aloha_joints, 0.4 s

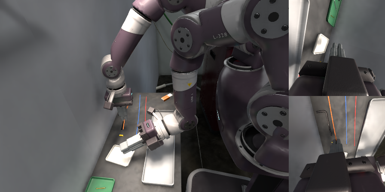R joints -28 56 -5 88 0 41 101, 488 32 78, 0 0 -100, -96 -29 0, 1. L joints -34 19 80 84 63 -74 93, 431 168 72, 83 48 -30, 26 16 95, 5. Torso joints 699. Base. Camera 218 464 534, 30 -75 -59, -95 -29 -11
[-0.600, 0.339, 1.388, 1.470, 1.108, -1.290, 1.630, 0.05, -0.480, 0.976, -0.083, 1.532, -0.005, 0.719, 1.766, 0.02, 0.699, 0.000, 0.000, 0.000]

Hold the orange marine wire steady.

[-0.256, -0.049, 1.346, 1.862, 0.466, -0.873, 1.731, 0.05, -0.479, 0.994, -0.075, 1.523, -0.005, 0.702, 1.765, 0.03, 0.698, 0.000, 0.000, 0.000]
